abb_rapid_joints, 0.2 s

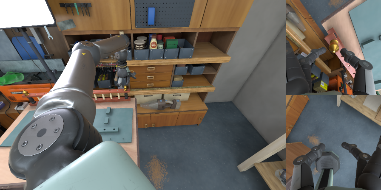R joints 112 46 -113 126 -71 -16 -102, 533 -203 220, 43 -1 -90, -2 -100 0, 40, tips 0 -30 145, 23 102 129, 0 28 147, -23 103 129. L joints 100 64 -118 45 -80 16 88, 493 685 153, 0 0 -100, -96 -28 1, 35, tips 0 27 145, 23 -101 131, 0 -25 147, -23 -102 129. Torso joints 929. Base. Head 48 42. Camera 112 65 702, 49 55 -67, 74 -67 0
T_ROB_R: MoveAbsJ [112.2,45.7,-112.9,125.6,-70.8,-16.4,-101.6], vmax, fine, tool0;
T_ROB_R: g_MoveTo 40.1;
T_ROB_R: Set_thumb [0.0,-29.7,144.9];
T_ROB_R: Set_index [23.0,102.5,129.1];
T_ROB_R: Set_middle [0.0,28.2,146.6];
T_ROB_R: Set_ring [-23.0,102.6,129.1];
T_ROB_L: MoveAbsJ [100.5,63.9,-117.6,45.5,-80.2,15.9,88.0], vmax, fine, tool0;
T_ROB_L: g_MoveTo 34.5;
T_ROB_L: Set_thumb [0.0,26.8,144.6];
T_ROB_L: Set_index [23.0,-101.1,130.6];
T_ROB_L: Set_middle [0.0,-25.5,146.8];
T_ROB_L: Set_ring [-23.0,-102.4,129.4];
Set_torso [928.9];
Set_base [0.0,0.0,0.0];
Set_head [48.0,42.0];

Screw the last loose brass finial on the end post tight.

T_ROB_R: MoveAbsJ [112.5,45.7,-112.7,125.7,-71.0,-16.1,-101.5], vmax, fine, tool0;
T_ROB_R: g_MoveTo 40.3;
T_ROB_R: Set_thumb [0.0,-29.3,144.9];
T_ROB_R: Set_index [23.0,102.5,129.0];
T_ROB_R: Set_middle [0.0,28.9,146.5];
T_ROB_R: Set_ring [-23.0,103.0,129.4];
T_ROB_L: MoveAbsJ [99.5,63.9,-117.3,45.0,-79.6,16.3,116.8], vmax, fine, tool0;
T_ROB_L: g_MoveTo 34.6;
T_ROB_L: Set_thumb [0.0,26.9,144.6];
T_ROB_L: Set_index [23.0,-102.8,129.5];
T_ROB_L: Set_middle [0.0,-25.4,146.9];
T_ROB_L: Set_ring [-23.0,-101.9,130.2];
Set_torso [926.6];
